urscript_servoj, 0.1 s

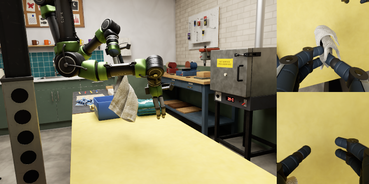R joints 33 -6 98 42 -93 79, 428 -352 963, 14 -3 -99, -39 -92 -3, 42, tips 0 -30 145, 12 29 146, -12 29 147. L joints -53 8 115 30 -101 112, 333 -165 1151, 24 -5 -97, -60 -79 -10, 0, tips 0 8 146, 12 -7 147, -12 -6 147. Torso joints 840. Base. Camera -110 -1109 1227, 49 86 -17, 86 -50 -4
servoj([0.5798, -0.0980, 1.7128, 0.7367, -1.6184, 1.3752]) # right
rq_move(170) # right
set_thumb([0.000, -0.030, 0.145]) # right
set_index([0.012, 0.029, 0.146]) # right
set_middle([-0.012, 0.029, 0.147]) # right
servoj([-0.9209, 0.1447, 2.0144, 0.5270, -1.7559, 1.9598]) # left
rq_move(255) # left
set_thumb([0.000, 0.008, 0.146]) # left
set_index([0.012, -0.007, 0.147]) # left
set_middle([-0.012, -0.006, 0.147]) # left
set_torso([0.840])
set_base([0.000, 0.000, 0.0000])

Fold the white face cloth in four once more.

set_thumb([0.000, -0.030, 0.146]) # right
set_thumb([0.000, -0.020, 0.129]) # left
set_index([0.012, 0.015, 0.135]) # left
set_middle([-0.012, 0.017, 0.135]) # left
set_base([0.000, 0.000, 0.0001])
